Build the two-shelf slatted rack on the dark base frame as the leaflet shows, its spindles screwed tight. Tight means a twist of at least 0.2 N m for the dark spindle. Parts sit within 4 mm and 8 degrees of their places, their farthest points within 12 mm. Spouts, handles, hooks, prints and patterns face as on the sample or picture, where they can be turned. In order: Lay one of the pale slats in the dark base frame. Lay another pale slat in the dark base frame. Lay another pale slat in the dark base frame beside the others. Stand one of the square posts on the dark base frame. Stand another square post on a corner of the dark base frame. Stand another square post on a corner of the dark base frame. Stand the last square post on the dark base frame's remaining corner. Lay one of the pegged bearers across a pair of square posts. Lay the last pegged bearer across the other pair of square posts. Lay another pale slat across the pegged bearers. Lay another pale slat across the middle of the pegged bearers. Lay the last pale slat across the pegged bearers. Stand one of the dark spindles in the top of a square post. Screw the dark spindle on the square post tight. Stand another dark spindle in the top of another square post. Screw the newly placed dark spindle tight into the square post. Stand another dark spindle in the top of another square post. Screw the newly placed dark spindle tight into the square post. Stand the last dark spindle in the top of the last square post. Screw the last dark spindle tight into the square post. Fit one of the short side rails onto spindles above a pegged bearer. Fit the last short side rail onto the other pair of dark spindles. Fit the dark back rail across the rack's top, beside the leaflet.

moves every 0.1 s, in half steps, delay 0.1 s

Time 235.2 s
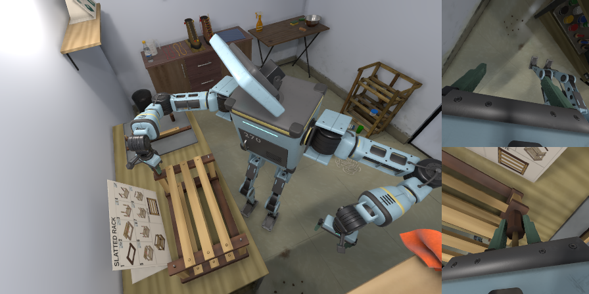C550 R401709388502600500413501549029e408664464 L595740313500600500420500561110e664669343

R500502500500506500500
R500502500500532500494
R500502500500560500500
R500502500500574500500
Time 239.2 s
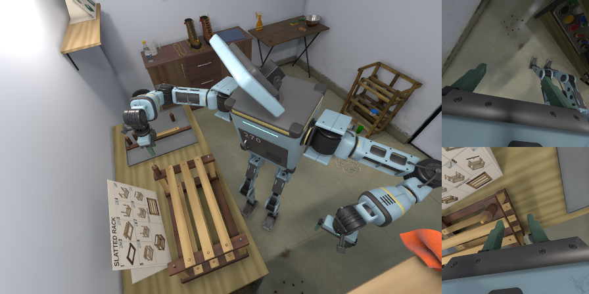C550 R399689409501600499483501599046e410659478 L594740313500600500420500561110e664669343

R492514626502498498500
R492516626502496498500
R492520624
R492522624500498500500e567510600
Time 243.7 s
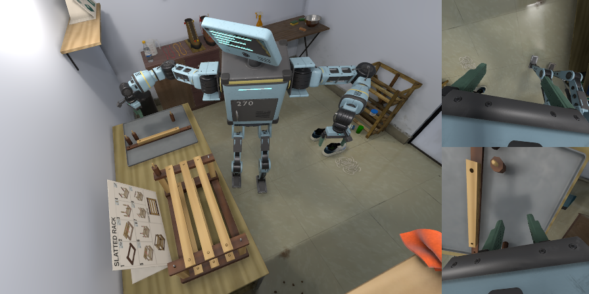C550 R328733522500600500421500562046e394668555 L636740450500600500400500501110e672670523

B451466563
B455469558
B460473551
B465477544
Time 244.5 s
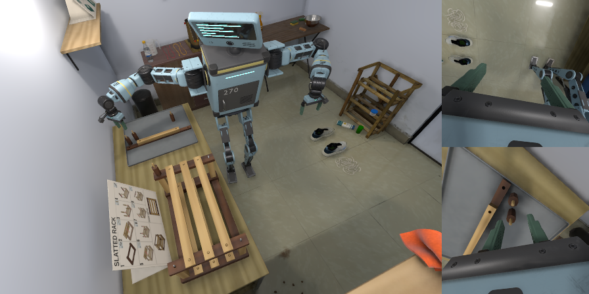C550 R309733496500600500407500537046e366668547 L625739513500600500404500473110e643670586

hold
hold
hold
hold
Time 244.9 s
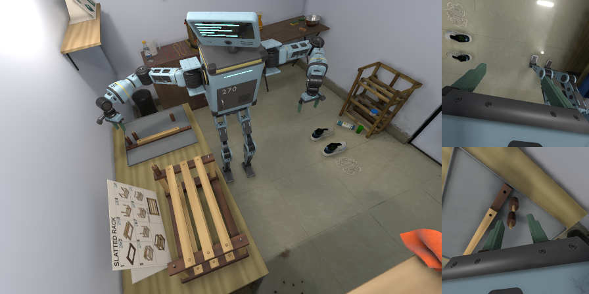C550 R309732494500600500406500535046e364668546 L624740517500600500404500471110e640670591

hold
hold
hold
R503522496
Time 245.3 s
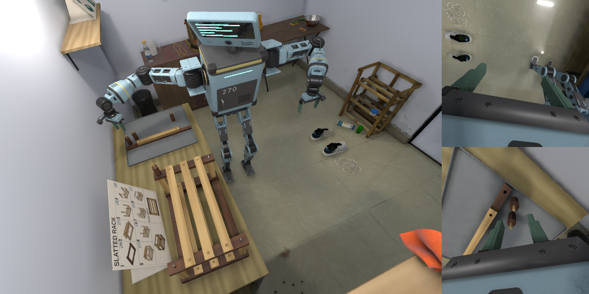C550 R308733494500600500406500535046e364668546 L624739517500600500404500471110e640670591

R501544492500502500500
R499548492
R501538496
R500520498
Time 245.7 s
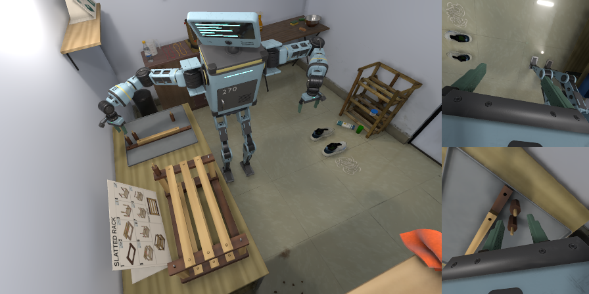C550 R308741493500600500407500536046e364672544 L624740517500600500404500471110e640670591

R500506500
hold
hold
R500518502
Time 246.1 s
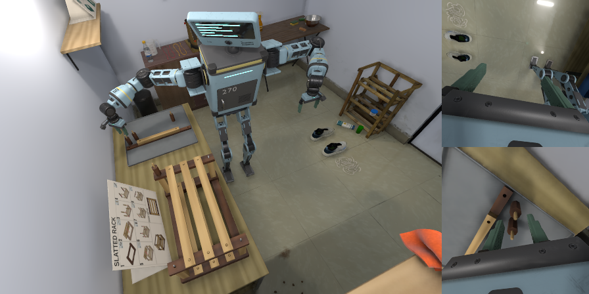C550 R308743493500600500407500536046e364672544 L624740517500600500404500471110e640670591

R500536502
R500548500
R500552500
R500554500
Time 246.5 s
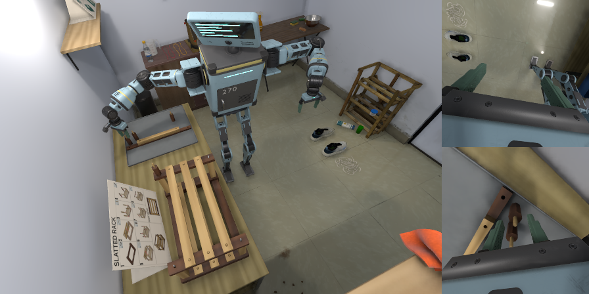C550 R308752493500600500407500536046e364676542 L624740517500600500404500471110e640670591

R500552500500500500490
R500542500
R500528500
R500514500
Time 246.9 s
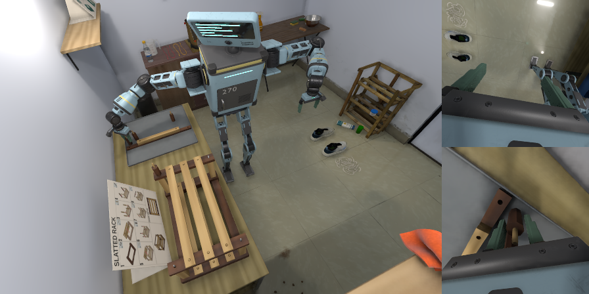C550 R308761493500600500407500536036e364680540 L624740517500600500404500471110e640670591

hold
hold
R500500500500500500464
hold
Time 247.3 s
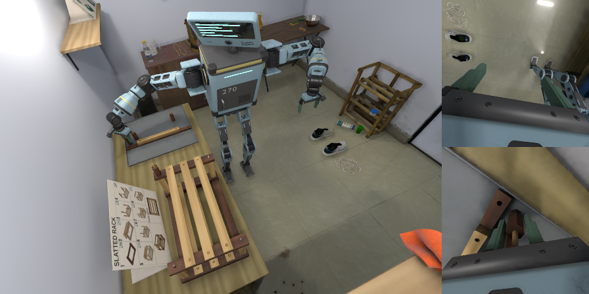C550 R308762493500600500407500536036e364680539 L624740517500600500404500471110e640670591

hold
hold
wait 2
R502472500
R505442497500496500500
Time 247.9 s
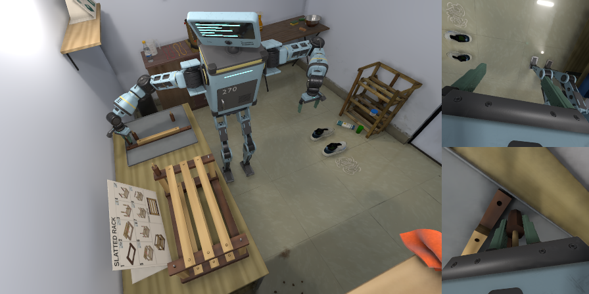C550 R308762493500600500407500536029e364680539 L624740517500600500404500471110e640670591

R521430483500480500500e502470523
R542432466500462500500e503474521
R558436455500448500500
R565440450500440500500
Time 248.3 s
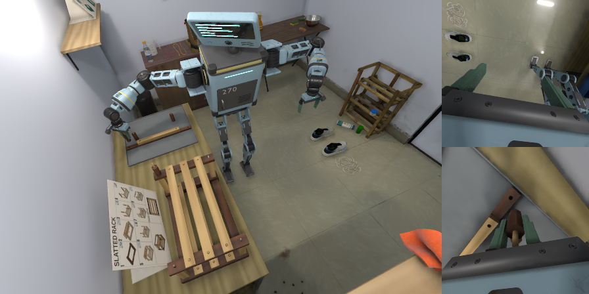C550 R313748489499600500402499522029e364674544 L624740517500600500404500471110e640670591

R567442446500436498500
R570442444500436498500
R571444447500436500500
R573446447500436500500e496490487
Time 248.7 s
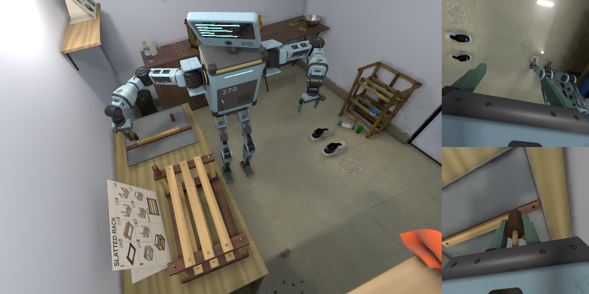C550 R327735477500600500403500476029e363668544 L624740517500600500404500471110e640670591

R573448447500438498500e495494481
R573450447500438498500e492492472
R577452450500436500500e493492470
R579454450500438500500e493494468
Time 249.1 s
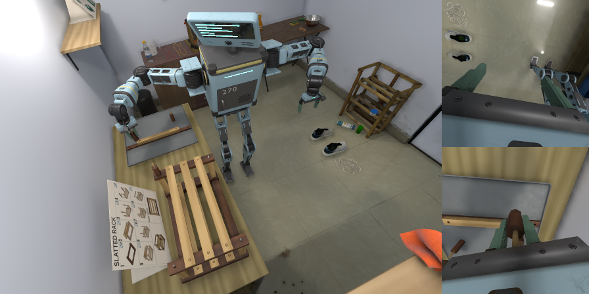C550 R344724465500600500426500433029e362666540 L624740517500600500404500471110e640670591

R581458450500438500500e493494458
R581458450500438498500e493496454
R583460453500438498500e494498448
R587462453500436500500e495498441
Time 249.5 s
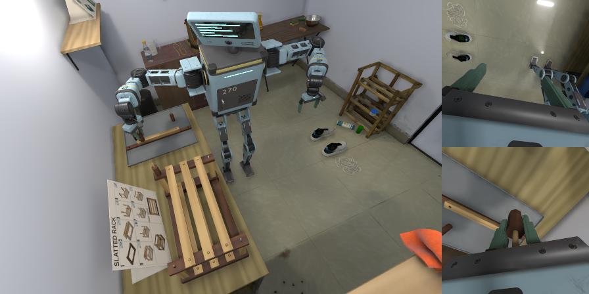C550 R363713453500600500470500405029e360664528 L624740517500600500404500471110e640670591

R589464453500436500500e496498435
R591468454500438500500e499500431
R591470452500438500500
R592472454500436500500
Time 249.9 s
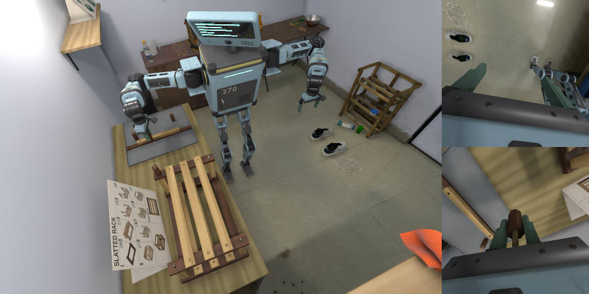C550 R380707444500600500512500401029e360664517 L624739517500600500404500471110e640669591

R594474456500436500500
R598474457500438500500
R598476457500438500500
R600480457500436498500
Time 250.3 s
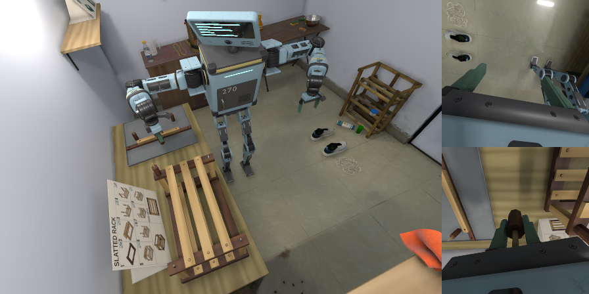C550 R401701434500600500557500418029e363663499 L624740517500600500404500471110e640669591

R602482458500436498500
R604484458500438500500
R606486458500438500500
R610488459500436500500
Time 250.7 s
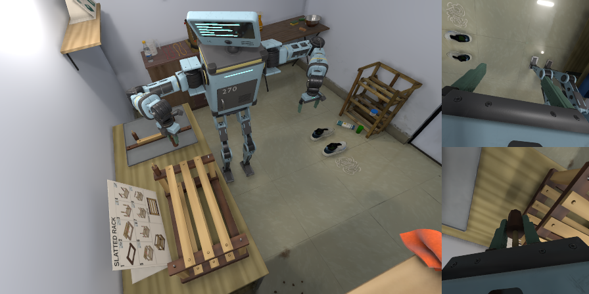C550 R423697425500600501588500453029e371662478 L624740517500600500404500471110e640669591

R610488459500438498500e570488416
R608490461500440498500
R603492466498442500500
R592492470498448500500
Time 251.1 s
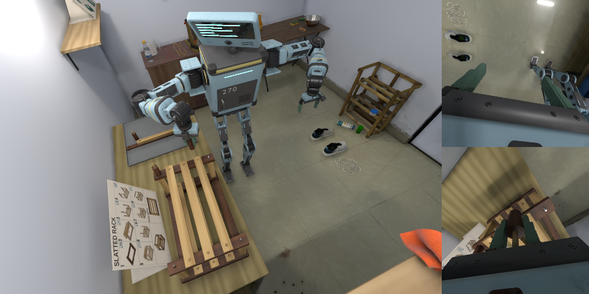C550 R447695416501600502600499499029e387660459 L624740517500600500404500471110e640670591

R569496477500460498500
R547496483500472498500
R524498492
R507498497500496500500
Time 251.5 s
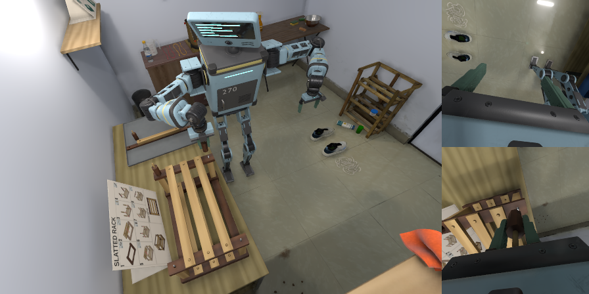C550 R464694410501600501595499531029e401659449 L624740517500600500404500471110e640670591

hold
hold
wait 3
R498500502
hold
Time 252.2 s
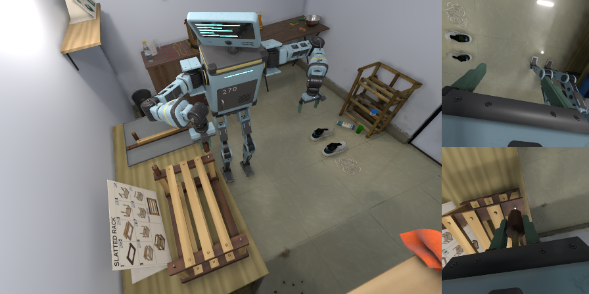C550 R464694410501600502595499532029e401659449 L624740517500600500404500471110e640670591

hold
hold
R500514500
R500528500
R500536500498500500500
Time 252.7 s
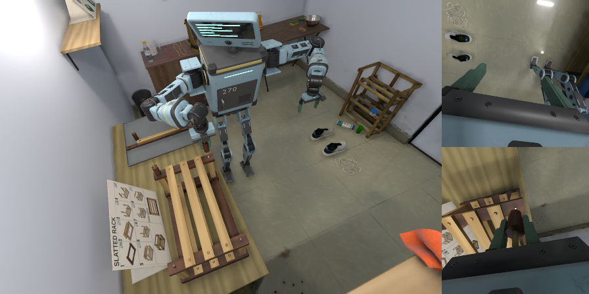C550 R464696410501600502595499532029e400661449 L624740517500600500404500471110e640670591

R500534500
R500530500e495506503
R502526500e498502502
R500520500
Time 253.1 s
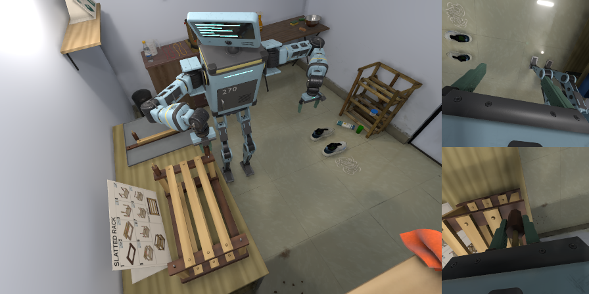C550 R464702410501600501595499532029e399662450 L624740517500600500404500471110e640670591

R500518500
R500516500
R500518500
R500512500
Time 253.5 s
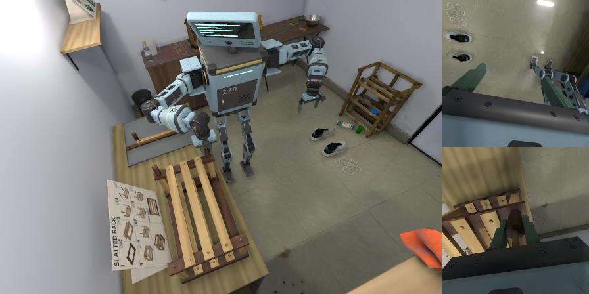C550 R464707410501600501595499532029e398664450 L624740517500600500404500471110e640670591

hold
hold
R500504500500548500500
R500504500502596500500
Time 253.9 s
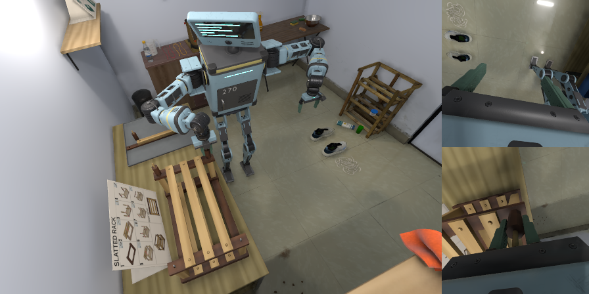C550 R464707410501600501596499528029e398664450 L624740517500600500404500471110e640669591

R500504500502614500500e500498500
R500504500500616500500
R500504500500616498500
R500504500502618498500
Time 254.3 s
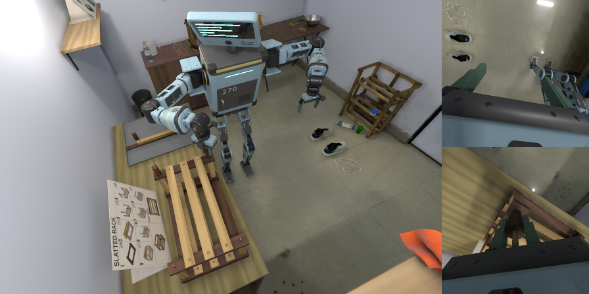C550 R464707410501600501585499447029e398664450 L624740517500600500404500471110e640669591

R500504500502618500500e500498500
R500504500500618500500
R500504500500618498500
R500504500502616498500e500498500
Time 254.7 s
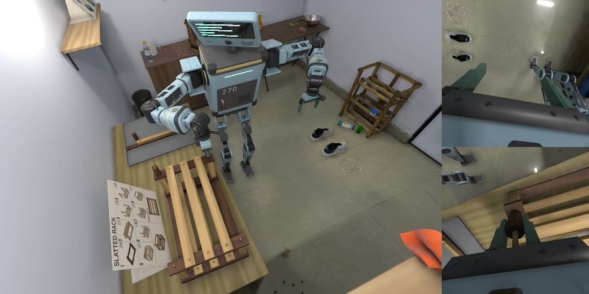C550 R464707410501600500514500401029e398664450 L624740517500600500404500471110e640669591

R500504500502616498500
R500504500500618498500
R500504500500618498500
R500504498500616498500e500496500
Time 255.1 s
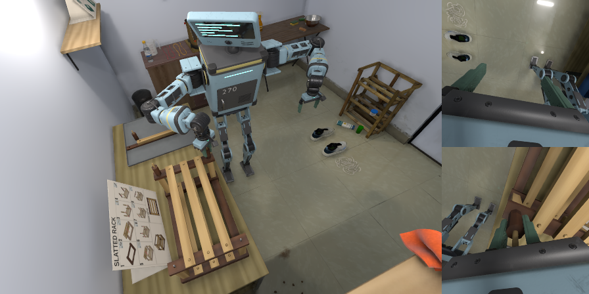C550 R464707410501600500434501425029e398664450 L624740517500600500404500471110e640669591

R500504498500616498500
R500504500500618498500
R500504500500618498500
R500504500500618498500e498496502
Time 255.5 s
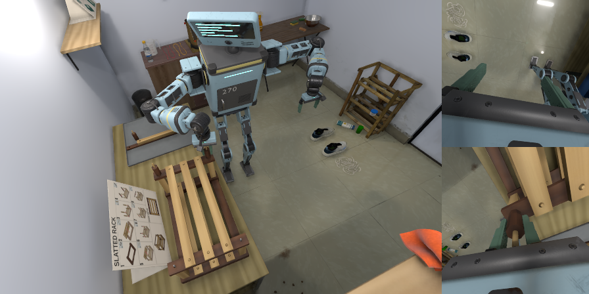C550 R464707410501600501401501512029e398664450 L624740517500600500404500471110e640670591

R500504500500616498500
R500504500500618498500
R500504500500618498500
R500504500500618498500e498498502
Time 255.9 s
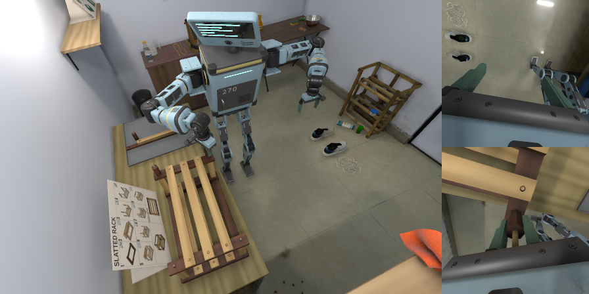C550 R464707410501600501436500577029e398663450 L624740517500600500404500471110e640669591

R498504500500618500500
R498504500500610500500
R498504500500568500500
R498504500500526500500
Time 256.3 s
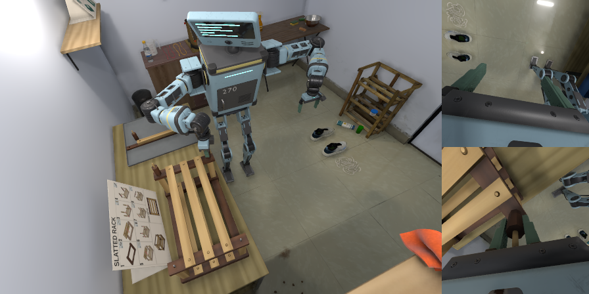C550 R464707410501600501510499599029e398663450 L624740517500600500404500471110e640669591

hold
hold
R500500500
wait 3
R500500500500500500510
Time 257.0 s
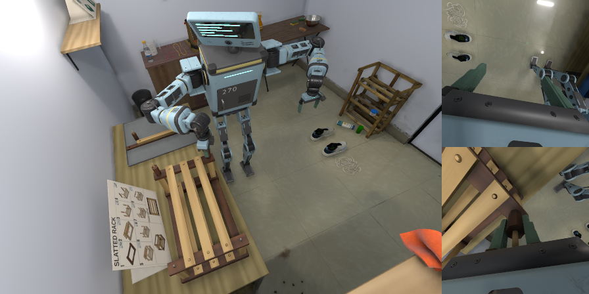C550 R464707410501600501515499599029e399663450 L624740517500600500404500471110e640669591

hold
hold
hold
R500500500500496500500
R500502500500462500500
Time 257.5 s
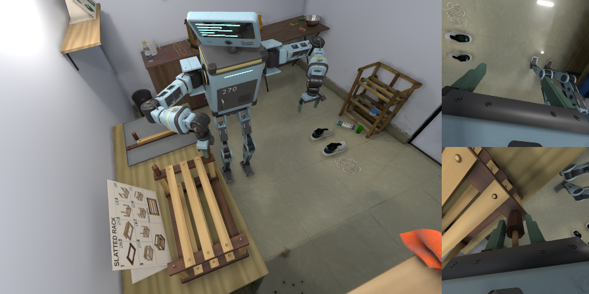C550 R464707410501600501515499599039e399663450 L624740517500600500404500471110e640669591

R498504500500418500500
R498504500500394500500
R500502500500388500500e500498500
R500500500500386500500
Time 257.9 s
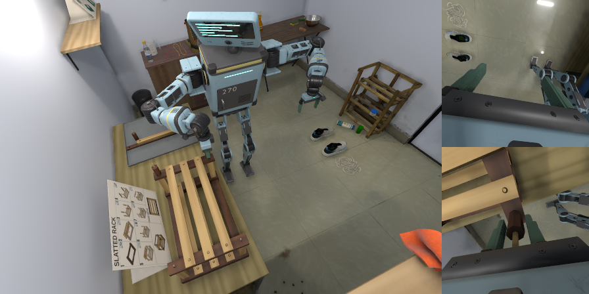C550 R464708410501600501465500594039e398664450 L624740517500600500404500471110e640669591

R500500498498386500500
R500500500498388500500
R500500500500386500500e500498500
R500500500500386502500
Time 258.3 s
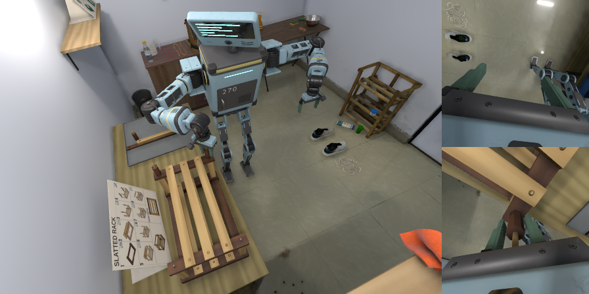C550 R464708410502600500407501536039e398664450 L624740517500600500404500471110e640669591

R500500500500388500500
R500500500500388500500
R500500500500388500500e500498500
R500500500498386500500
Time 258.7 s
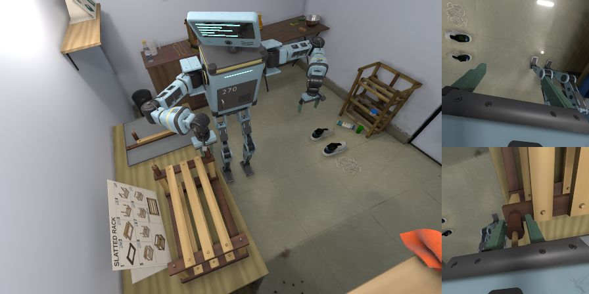C550 R464708410502600501411502455039e398665450 L624740517500600500404500471110e640669591

R500500500498386500500
R500502500500386502500
R500500500500388502500e502496498
R500500498498388500500
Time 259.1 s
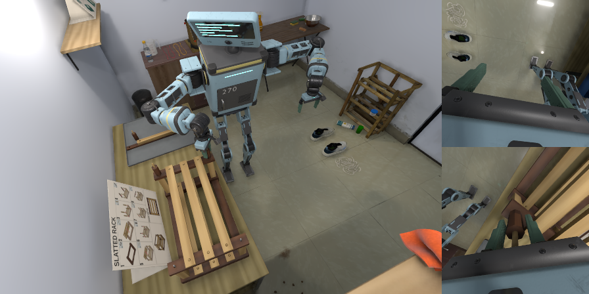C550 R464708410501600501476501403039e398665450 L624740517500600500404500471110e640669591

R500500500498386500500
R500502500500386500500
R500500500500388500500e500496500
R500500500500388500500
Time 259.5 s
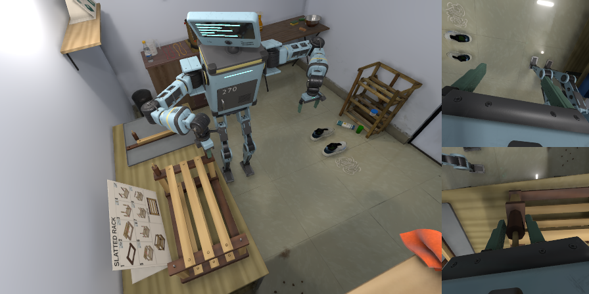C550 R464708410502600501556500417039e398665450 L624740517500600500404500471110e640669591

R500498500498386500500
R500500500500388500500
R500500500500388500500e500498500
R500500500498386500500
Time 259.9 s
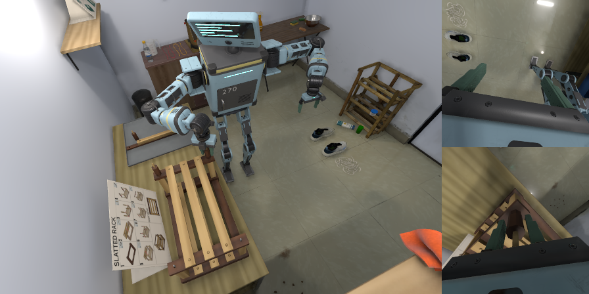C550 R464708410502600501599499487039e399665450 L624740517500600500404500471110e640669591

R500500500498388500486
R500500500500424500500
R500500500500470500500
hold
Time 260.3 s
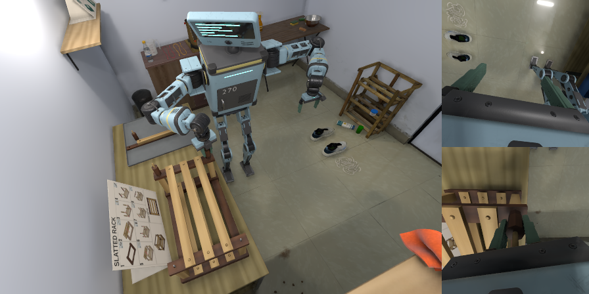C550 R464708410501600501582498557029e399665450 L624740517500600500404500471110e640669591

R500500500500504500500
R500500500500540500500
R500500500500582500500e500494500
R500500500500606500500
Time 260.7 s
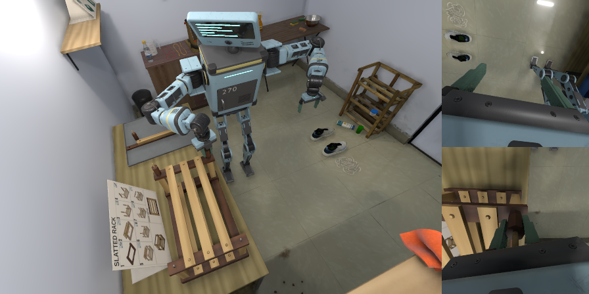C550 R464708410501600501587498549029e399665450 L624740517500600500404500471110e640669591

R500500500500612500500
R500500500500614500500
R500500500500614500500e500496500
R500500500500612500500
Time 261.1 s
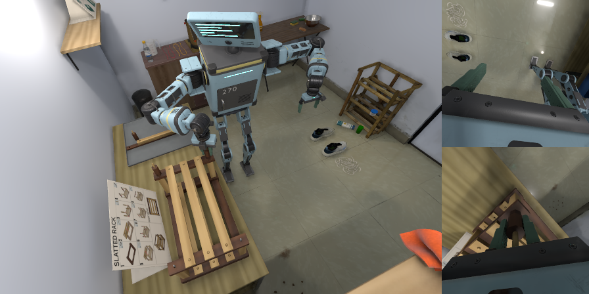C550 R464708410501600501596499470029e398665450 L624740517500600500404500471110e640669591

R500500500500612500500
R500500500500614500500e500498500
R500500500500614500500
R500500500500612500500
